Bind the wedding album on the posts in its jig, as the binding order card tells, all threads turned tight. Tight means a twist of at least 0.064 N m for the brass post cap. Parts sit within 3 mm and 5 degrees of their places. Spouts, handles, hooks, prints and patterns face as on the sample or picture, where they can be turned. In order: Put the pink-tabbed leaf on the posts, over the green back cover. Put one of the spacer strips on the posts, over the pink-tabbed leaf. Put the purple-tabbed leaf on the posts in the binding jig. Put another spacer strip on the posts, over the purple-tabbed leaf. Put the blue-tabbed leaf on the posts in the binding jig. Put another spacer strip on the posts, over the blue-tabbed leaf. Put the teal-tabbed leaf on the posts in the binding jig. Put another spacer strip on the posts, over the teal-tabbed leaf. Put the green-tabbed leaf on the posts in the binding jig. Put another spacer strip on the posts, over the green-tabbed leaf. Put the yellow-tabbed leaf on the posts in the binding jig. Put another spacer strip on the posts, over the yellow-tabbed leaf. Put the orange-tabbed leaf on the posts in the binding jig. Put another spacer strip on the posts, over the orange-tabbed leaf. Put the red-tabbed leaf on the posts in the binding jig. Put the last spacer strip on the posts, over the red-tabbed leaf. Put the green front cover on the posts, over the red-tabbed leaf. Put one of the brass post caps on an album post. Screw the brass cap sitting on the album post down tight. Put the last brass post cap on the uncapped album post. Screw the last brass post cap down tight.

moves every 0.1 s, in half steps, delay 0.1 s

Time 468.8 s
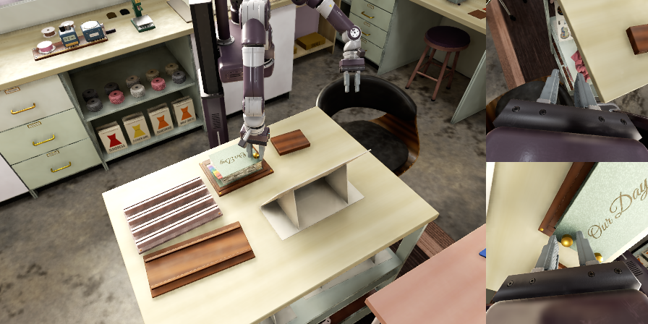C548 R497738474501600500405501530034e500626518 L600730554497574433400500504030e553653628

hold
hold
R499498502500506500481
R499498502500518500500
R499498502500554500500
R499498502500590500500
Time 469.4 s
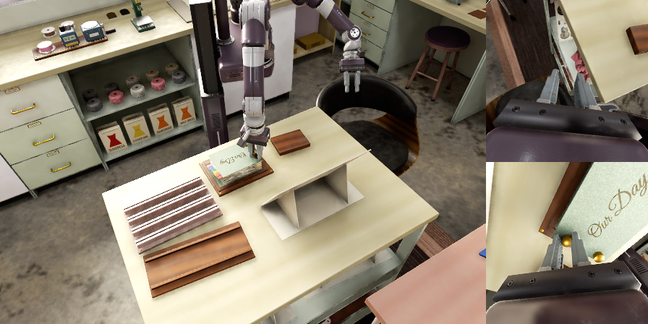C548 R497738473501600500408501539020e500626518 L600730554497574433400500504030e553653628

R499498502499610502493
R499498502501614503504
R499498502502614501500
R499498502500616500500
R499498502500614500500
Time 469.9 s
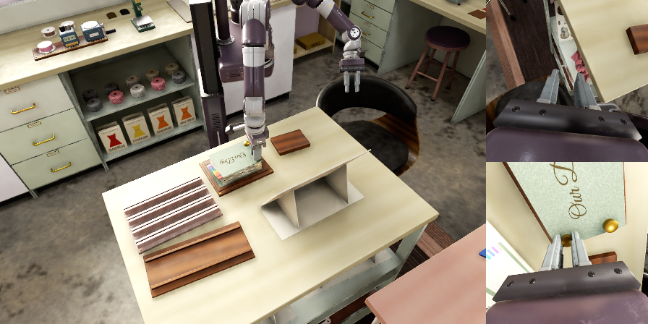C548 R497738473500600500482500598020e500626518 L600730554497574433400500504030e553653628

R499498502500614500500
R499498502500614500500
R499498502500468500500
hold
hold
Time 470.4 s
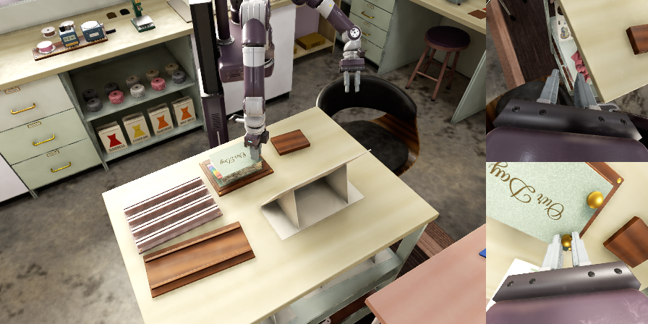C548 R498738474500600500523500597020e500626518 L600730554497574433400500504030e553653628

hold
hold
R499498502500524500500
R499498502500546500500
R499498502500546500500
R499498502500532500500
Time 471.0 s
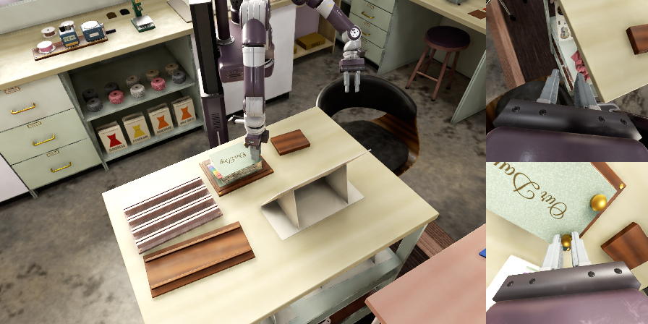C548 R498738474500600500534500594020e500626518 L600730554497574433400500504030e553653628

R499498502500516500500
hold
R499498502500502500500
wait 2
R499498502500502500531
hold
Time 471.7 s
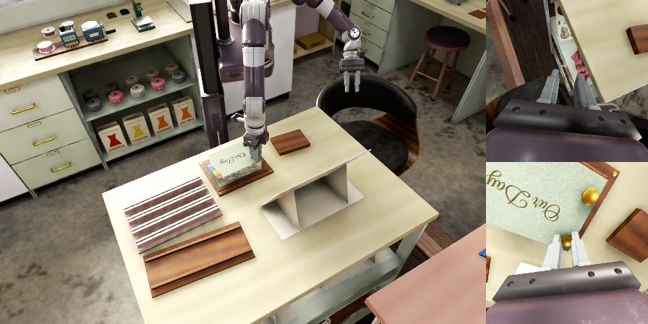C548 R498738474500600500547500588020e500626518 L600730554497574433400500504030e553653628

hold
hold
R497496501
R497482501
R498464504
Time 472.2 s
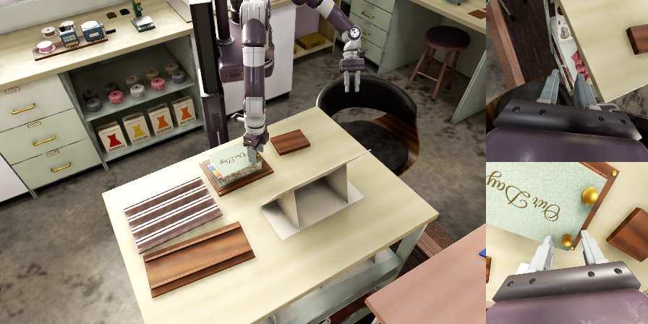C548 R497736473500600500548500588051e500625518 L600730554497574433400500504030e553653628

R499446508
R497436516
R495440531
R496452544
R496468544
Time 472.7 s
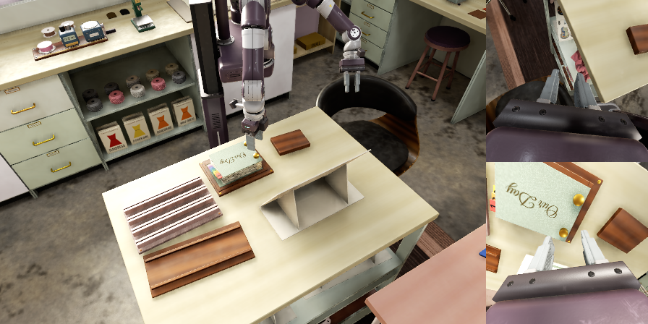C548 R497723479500600499548501588051e500615528 L600730554497574433400500504030e553653628

R495480535
R496490520
hold
hold
hold
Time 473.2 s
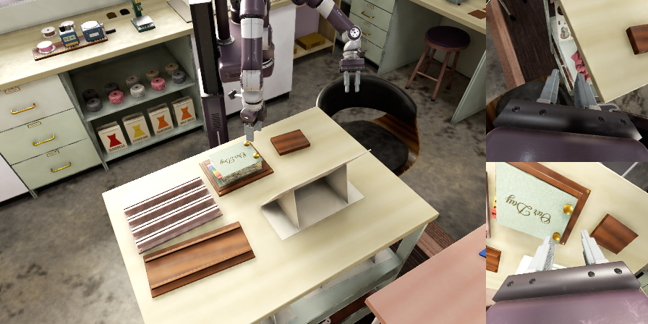C548 R496720483500600500548500588051e500612532 L600730554497574433400500504030e553653628

hold
hold
hold
hold
hold
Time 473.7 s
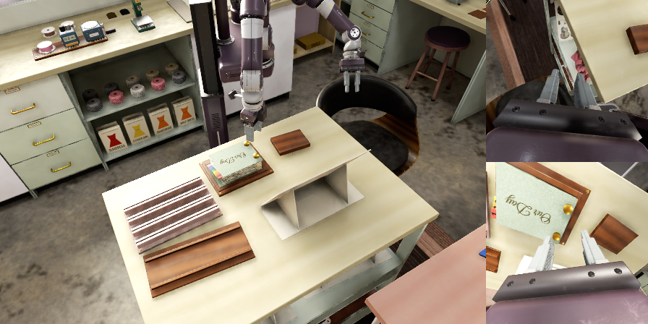C548 R496720483500600500548500588051e500612531 L600730554497574433400500504030e553653628

R499498502
hold
hold
hold
hold
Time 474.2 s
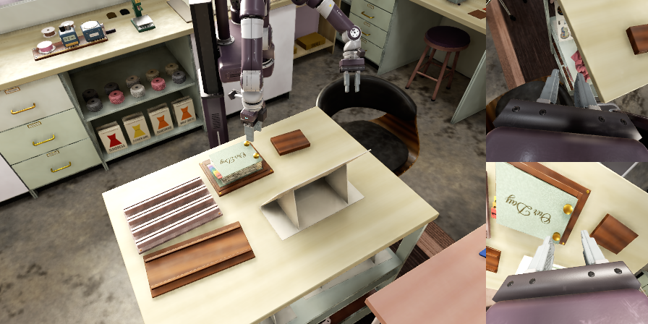C548 R496720483500600500548500588051e500612531 L600730554497574433400500504030e553653628

done
